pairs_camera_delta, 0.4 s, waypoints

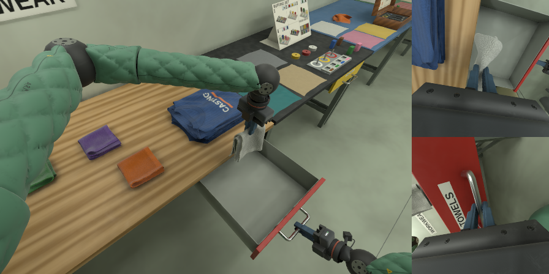R 354 345 769, -57 -20 80, 30 85 42, 12. L 157 -26 725, -2 64 76, 64 60 -49, 10. Base. Head 0 48. Camera 1492, 0 -66 -75

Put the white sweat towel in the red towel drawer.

R: position x=+1 y=+0 z=+2 rotation rx=-0.3 ry=+0.1 rz=+0.2 grip=-11 | L: position x=+64 y=+14 z=+83 rotation rx=+5.0 ry=-2.8 rz=+2.4 grip=-4 | base forward=+0 left=+0 turn_left=+0.0
